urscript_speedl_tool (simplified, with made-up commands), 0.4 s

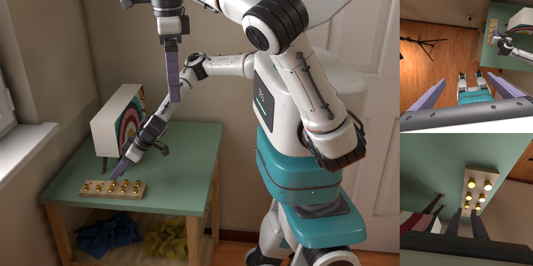R -331 801 1133, -64 77 8, -12 0 -99, 28. L -76 355 860, 0 100 0, -11 0 99, 128. Base. Camera 1630, -2 49 87, 100 4 0

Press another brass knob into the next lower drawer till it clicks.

right: speedl(in_tool([0.010, 0.001, 0.015, 0.00, 0.00, 0.00]), a=5)
right: rq_move(200)
left: speedl(in_tool([0.000, 0.000, 0.000, 0.00, 0.00, 0.00]), a=5)
left: rq_move(0)
set_base([0.000, 0.000, 0.000])
